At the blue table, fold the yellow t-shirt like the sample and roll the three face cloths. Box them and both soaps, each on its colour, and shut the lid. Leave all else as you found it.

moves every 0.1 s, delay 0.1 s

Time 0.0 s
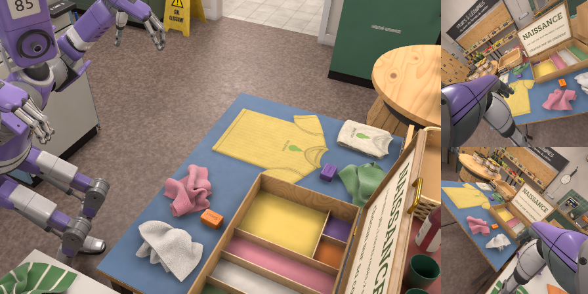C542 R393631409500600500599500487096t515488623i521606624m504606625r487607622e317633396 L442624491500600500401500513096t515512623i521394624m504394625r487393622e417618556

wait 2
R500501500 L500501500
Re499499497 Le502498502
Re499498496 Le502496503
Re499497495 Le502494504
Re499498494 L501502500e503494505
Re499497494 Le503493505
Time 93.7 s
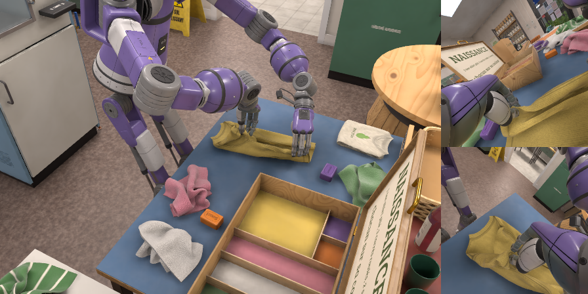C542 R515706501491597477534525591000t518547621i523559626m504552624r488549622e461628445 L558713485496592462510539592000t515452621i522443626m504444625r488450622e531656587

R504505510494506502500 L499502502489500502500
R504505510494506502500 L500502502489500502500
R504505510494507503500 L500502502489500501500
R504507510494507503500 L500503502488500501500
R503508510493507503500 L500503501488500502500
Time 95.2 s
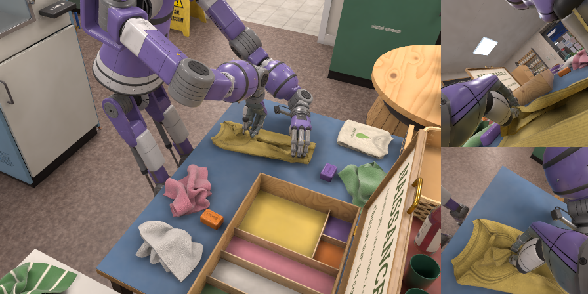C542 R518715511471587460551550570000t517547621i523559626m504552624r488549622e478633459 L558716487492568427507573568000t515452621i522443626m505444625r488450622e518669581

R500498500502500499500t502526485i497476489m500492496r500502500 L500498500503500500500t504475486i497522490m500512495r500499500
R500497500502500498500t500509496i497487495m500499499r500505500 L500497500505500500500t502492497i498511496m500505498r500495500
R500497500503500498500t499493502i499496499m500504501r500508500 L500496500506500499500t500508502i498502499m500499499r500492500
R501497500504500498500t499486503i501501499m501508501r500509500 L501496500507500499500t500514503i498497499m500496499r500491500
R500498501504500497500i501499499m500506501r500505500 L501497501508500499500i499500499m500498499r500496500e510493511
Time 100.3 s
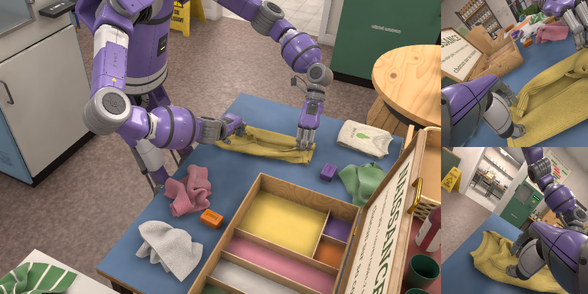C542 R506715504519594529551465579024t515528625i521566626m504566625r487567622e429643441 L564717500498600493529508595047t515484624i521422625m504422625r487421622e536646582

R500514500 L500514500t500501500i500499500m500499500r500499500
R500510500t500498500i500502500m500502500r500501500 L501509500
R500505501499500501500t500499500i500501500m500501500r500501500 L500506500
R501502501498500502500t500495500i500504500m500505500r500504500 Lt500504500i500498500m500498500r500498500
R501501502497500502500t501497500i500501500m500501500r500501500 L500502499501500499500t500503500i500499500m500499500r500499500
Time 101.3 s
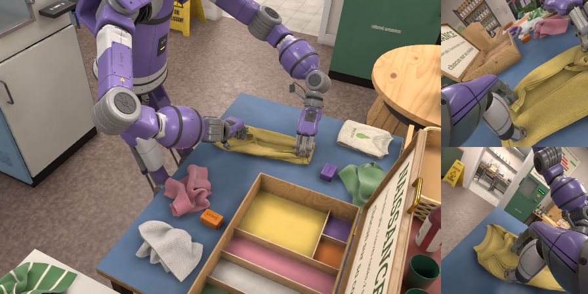C542 R507719505515596523552473581038t515520625i521573626m504573625r487574622e434642441 L564721499499600494529506596057t515489624i521417625m504417625r487417622e534648579

R503501505497499503500t501493500i500501500m500501500r500501500e517490499 L500502498t501506500i500499500m500499500r500499500
R504501505497500502500t501489500i500506501m500506500r500506500e517489499 L499502498t501509500i500496500m500496500r500496500
R503500505496500502500t501492500i500502500m500503500r500502500e516490500 L499501498t500505500i500498500m500498500r500498500
R503500505497500502500t500488499i500507500m500507500r500507500e513493500 L499502499501500500500t500507500i500496500m500496500r500496500
R503500504t500493500i500502500m500502500r500502500e511495501 L500502499i500497500
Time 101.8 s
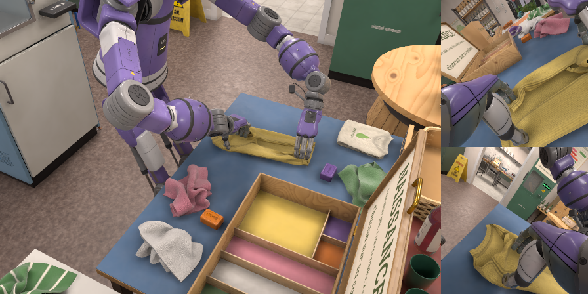C542 R508719508510598516552481583053t516510624i521578625m504578625r487578622e443637441 L564721498499600495529505596068t515497624i521414625m504414625r487413622e533648577

R503500504499500501500t500491499i500507500m500506500r500507500e509496501 L499501499t500506499i500496500m500496500r500496500
R502500504498500501500t500493500i500504500r500504500 L500501499t500505499i500496500m500496500
R502501504t500489499i500509500m500509500r500509500 L500502499t500504499r500497500
R503500503499500501500t500494500i500504500m500504500r500504500 L499501498t500504500i500498500m500497500
R502501504499500501500t500491499i500508500m500508500r500508500 L499501498i500498500r500498500
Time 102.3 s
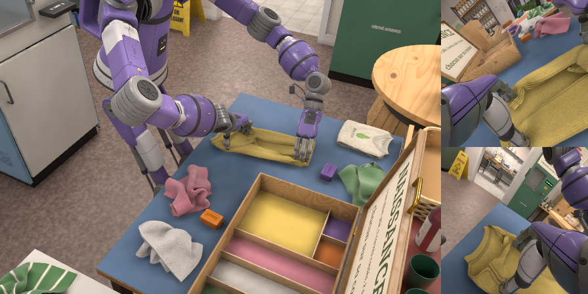C542 R509719509509599514553483583075t515498623i521588626m504588625r487588622e448635441 L563721497499600496529504596078t515502624i521409625m504409625r487408622e533648576

R502501504498500501500t500494500i500504500m500504500r500504500 Li500497500r500498500
R503500504t500491499i500508500m500508500r500508500 L500501499t500503500i500497500m500497500r500497500
R503500504499500501500m500503500r500503500 L500501499501500500500i500497500
R503500503499500501500t500494499i500507500m500508500r500507500 L500501498m500497500r500497500
R503500503m500504500r500504500 Lt500503499i500498500m500497500
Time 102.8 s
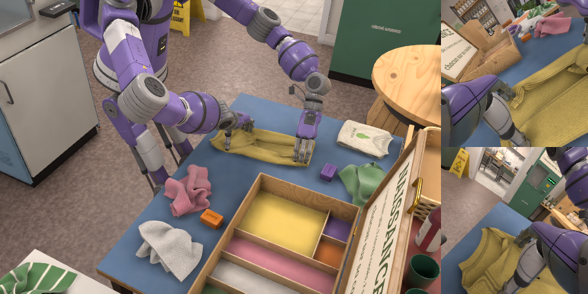C542 R511719512507599511553487584096t515487623i521600626m504597626r487598622e452634442 L563721496499600497529503596085t515505624i521404626m504405625r487404622e533647574

R502500503499500500500t500496498i500505499m500508500r500508500 L500501499
R501500503i500504499m500506500 Lt500501500m501498500
R501500502499500501500t500502501
Rt500504502 Lt500499500
L500501500m500499500
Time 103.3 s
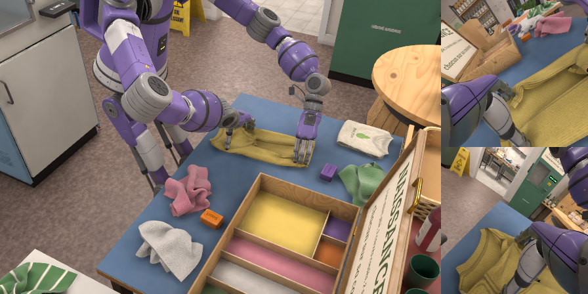C542 R511720513506599510553489584096t515485622i521604625m504606626r487606622e454634443 L563721495499600497529503596088t515506624i521403626m504402625r487403622e532647574

Lt500499500
Rt500502501i500501500 Lt500498501
R500496500 L500497500
R500491500i500499500 L500492500t500497500m500501500
R500485499t500502501i500498501m500498500r500499500 L500485500t500493501i499503500m500502500r501505499e509490509
R499482499t500503501i500498501m500499500r501500500 L500480500t500483501i499509501m500505500
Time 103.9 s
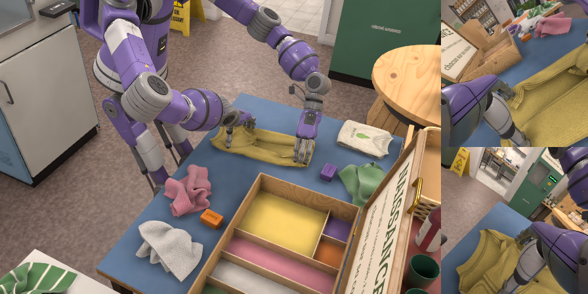C542 R511718513506599510553489584096t515489623i521604625m504606626r487606622e453633442 L563720496499600497529503596086t515504625i521403626m504402625r487403622e533647575

R498483499500502500500t500504501i500497501m500501500r500495500 L500480502500498500500t501469499i499517501m500510500r500505500
R497488498499505501500t500510502i500494501m500499500r500494500e494493496 L500485505500494500500t501468497i500518500m500511500r500503500
R496491497499508501500t500503500i500499500m500497500r500499500e490498496 L499487510501490500500t499513499i501495499m499500500r500499500
R495492495499510502500t500501500i500501499m500495500r500497500e485503496 L496488515501487500500t499512500i501500499m500508500r500511500
R492495493498512502500t500501499i500504498m500496500r500496500e480506496 L492490522501486500500t499516500i500496499m500502500r500505500
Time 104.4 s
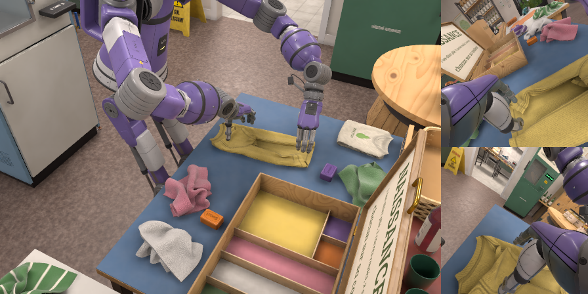C542 R510710511506599508558490580087t515497625i521595627m504604626r487601622e450629440 L563711497500600497521503598045t516476625i521419626m504413625r488409621e538641584

R490495490498512502500t500503499i500503498m500495499e478506496 L489491527500486500500t500506499i500498499m500499500r500501500
R489495490498512502500t500503500i500498498m500496500r500496500 L487492531500486501500t500506500i500495500r500496500
R489496490498511502500t500504500i500497498m500495500r500496500 L484493533501486501500t500501500i500499500m500499500r500499500
R489496490498511502500t500505500i500509497m500495500r500496500 L482492534501485501500r500501500
R488498491498511502500t500505500i500512499m500495500r500496500 L479495533501486501500t500499500i500501500
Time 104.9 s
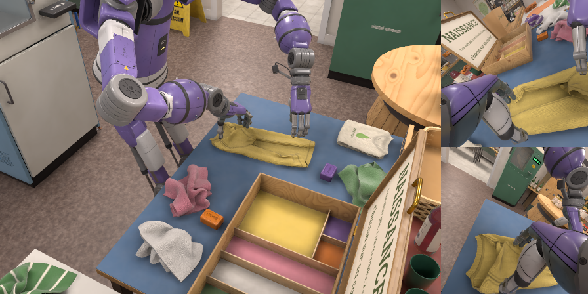C542 R505708507504600504574495567079t515500624i521592626m504596625r487595622e439632438 L557706512501600499496501600066t515493625i521413625m504412625r488412622e543633604

R489499493498511502500t500505500m500495500r500496500 L477497531501486501500t500498500i500501500r500503500
R490498495498511502500t500504500m500495500r500496500 L476497527501485501500t501488500i500507500m500503500r500505500
R492499498499511502500t500504500m500495500r500496500 L475498521501486501500t500497500i500503500r500503500
R493500500499512501500t500504500m500495500r500496500 L474500517501487500500t500493500i500505500m500504500r500504500
R494501502499513501500t500504500m500495500r500495500 L472502515501487500500t500501500i500501500m500501500r500501500
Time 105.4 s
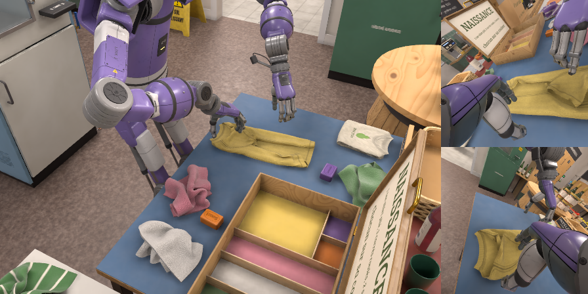C542 R500707503500600501587499549073t515508624i521604625m504587625r488588622e430635438 L544704527500600500469500595054t515486625i521418625m504416625r488417622e538635623

R494502504500513500500t500504500m500495500r500495500 L469503513500487500500t500499500i500503500m500505500r500504500
R493503504500513500500t500504500m500495500r500495500 L467504511500488500500t500499500i500503500m500505500r500504500e492515505
R493504504500513500500m500495500r500495500 L465506509500488500500t500497500i500504500m500505500r500504500
R493505504500513500500t500503500m500495500r500495500 L462507507500488500500t500498500i500501500m500501500r500504500
R493506504500513500500t500503500m500495500r500495500 L459509507500488500500t501486498i500508499m500504499r500505500
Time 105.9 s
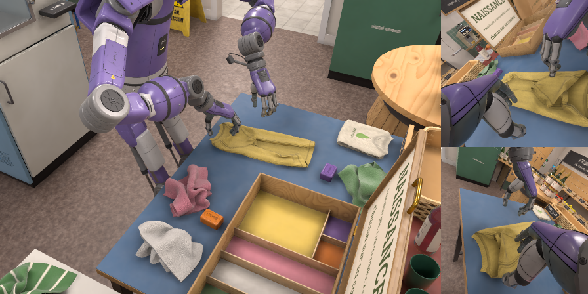C542 R496708505500600501596500527063t515513624i521604625m504579625r488580622e428641440 L527706533500600500448500585046t515483625i521423625m504422625r488423622e533645626

R492506504500512500500m500495500r500495500 L459509505500489500500t500498500i500503500m500504500r500503500
R492507504499512500500t500503500m500495500r500495500 L458511503501489500500t500493499i500505500m500503500r500503500e487529483
R494507503499510500500 L463510502501490500500t499503500i500499500m500500501r500501500e488526482
R495505502500508500500t500503500 L471507501500492500500t499500500i500501500m500501500r500501500
R497503502500505500500t500503500 L482505500t501489498i500507499m500505499
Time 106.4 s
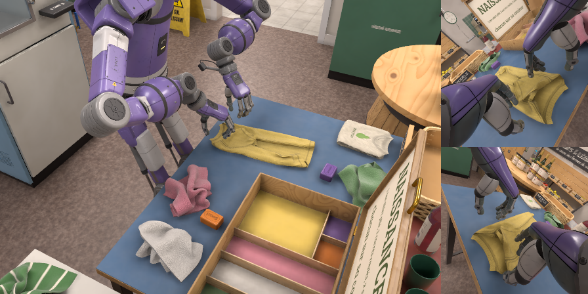C542 R493711506500600500600500508056t515517624i521604625m504572625r488573622e427647443 L508710535500600500433500575034t515476624i521428625m504425625r488427622e528656620

Rt500503500 L492502499t500501500i500501500m500503499
R500501501t500503500 Lm500501500
Rt500504499i500494501m500498499r500509500
Rt501516497i500487503m500494499r500508500
Rt499500500i500497500m500500501r500497500
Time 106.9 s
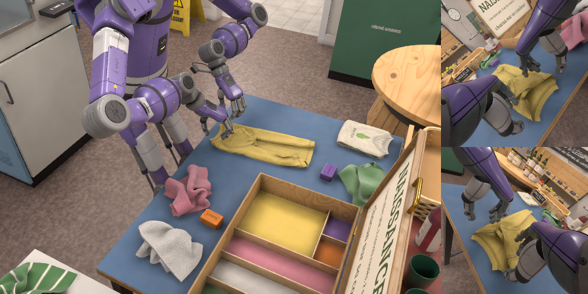C542 R492712507500600500600500503047t516523624i521599626m504570625r488577622e426648443 L504711534500600500431500572034t515478624i521429625m504428625r488428622e526660618

Rt499496501i500496499m500502501r500494500
Ri500494498r500494500
Ri500490500
Ri500488500
Ri500488500 L500500500500499500500
